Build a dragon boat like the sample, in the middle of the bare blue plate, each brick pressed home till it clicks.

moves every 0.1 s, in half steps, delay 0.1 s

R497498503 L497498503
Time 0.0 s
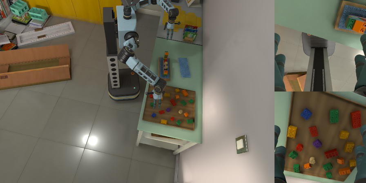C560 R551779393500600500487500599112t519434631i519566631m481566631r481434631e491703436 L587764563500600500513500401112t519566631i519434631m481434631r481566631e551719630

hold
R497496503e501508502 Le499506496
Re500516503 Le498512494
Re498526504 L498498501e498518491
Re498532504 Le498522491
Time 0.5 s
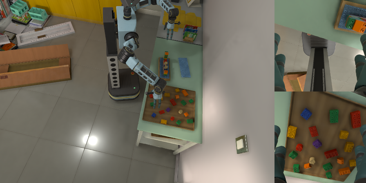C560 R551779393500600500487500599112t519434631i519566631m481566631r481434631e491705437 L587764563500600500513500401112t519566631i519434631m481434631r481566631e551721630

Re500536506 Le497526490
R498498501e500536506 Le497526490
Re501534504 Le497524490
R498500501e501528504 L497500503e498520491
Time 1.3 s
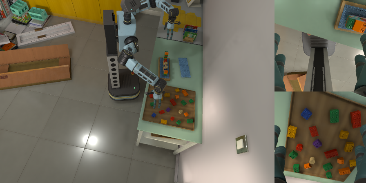C560 R551779393500600500487500599112t519434631i519566631m481566631r481434631e491713438 L587764563500600500513500401112t519566631i519434631m481434631r481566631e550727628

hold
B500498495
B500493484
B500486469
B500479455
B500474443
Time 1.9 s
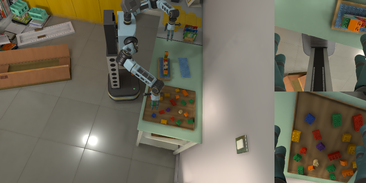C560 R542778386500600500493500600112t519434631i519566631m481566631r481434631e482713433 L588764554500600500507500400112t519566631i519434631m481434631r481566631e556727617

B500470434
B499467427
B499465423
B499465421
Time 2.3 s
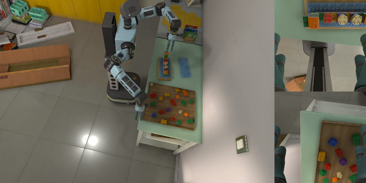C560 R510779362500600500513500599112t519434631i519566631m481566631r481434631e459713421 L587764519500600500487500401112t519566631i519434631m481434631r481566631e569727586

B499465423
B499467427
B499470434
B500475444
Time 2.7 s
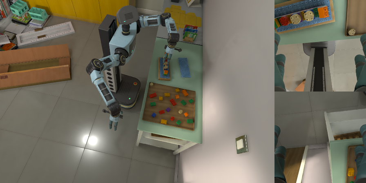C560 R468779345500600500534500594112t519434631i519566631m481566631r481434631e432713414 L577764481500600500466500406112t519566631i519434631m481434631r481566631e575727553

B500480455
B500486468
B500492482
B501496492
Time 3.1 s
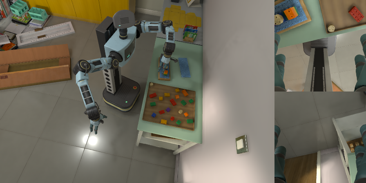C560 R444779340500600500545500589112t519434631i519566631m481566631r481434631e419712413 L569764462500600500455500411112t519566631i519434631m481434631r481566631e575727537

B504495488
B507491475
B511485459
R495504495 B514480447
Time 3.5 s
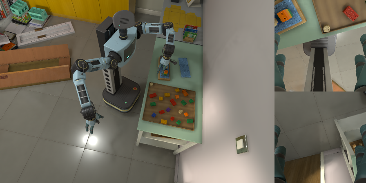C560 R437778340500600500549500587112t519434631i519566631m481566631r481434631e414713412 L567764455500600500450500413112t519566631i519434631m481434631r481566631e577727525

B517476437
B518473429
B519471424
B520470422
